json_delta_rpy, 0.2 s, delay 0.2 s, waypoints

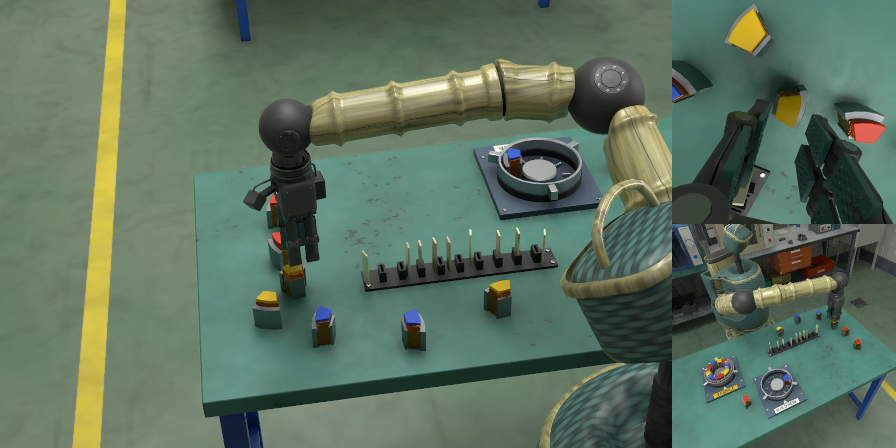R 759 75 100, -1 0 -100, 96 -29 -1, 35. Base. Camera -492 737 1234, 68 -40 -61, -54 -84 -6

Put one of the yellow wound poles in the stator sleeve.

{"arm": {"position": {"x": 0.0, "y": 0.0, "z": -32.0}, "rotation": {"roll": -0.1, "pitch": -0.4, "yaw": 2.6}}, "base": {"forward": 0.4, "left": 0.0, "turn_left": 0.0}}
